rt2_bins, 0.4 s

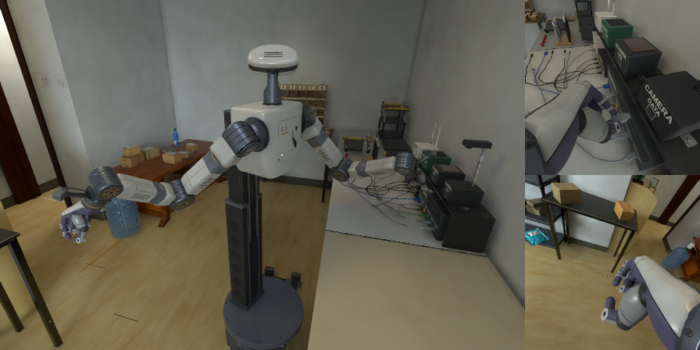R -191 -692 242, 5 -33 -94, -99 -13 0, 11, tips 17 28 106, 17 66 108, 7 43 74, -10 40 66, -21 39 59. L 609 402 204, 58 20 -79, 33 -94 0, 3, tips 15 -34 124, 16 -59 125, 6 -45 63, -10 -43 56, -22 -41 51. Base. Camera 637 -883 719, -54 75 -39, 81 58 -1

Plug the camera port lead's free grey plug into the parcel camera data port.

0 128 128 128 128 128 128 224 128 128 128 128 128 128 128 128 128 128 128 128 128 128 128 152 136 124 130 127 125 255 128 128 128 128 128 128 128 128 128 128 128 128 128 128 128 128 128 128
